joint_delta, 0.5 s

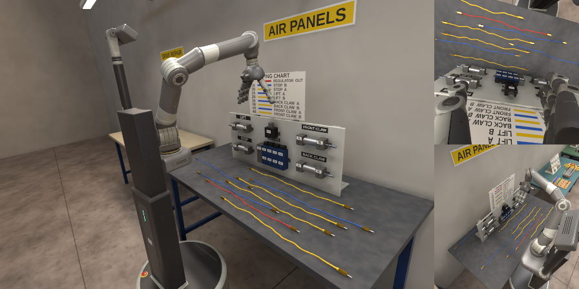R joints 109 36 96 82 -71 114 -148, 414 -363 522, 13 1 -99, -3 100 1, 152, tips 0 -92 176, 30 90 178, 0 90 178, -30 90 178. Torso joints 814. Base. Camera -581 -1128 701, 63 71 -31, 72 -69 -10

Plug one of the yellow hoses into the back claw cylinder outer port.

R520668665564333546570500t500500500i500500500m500500500r500500500 T501 B500500500
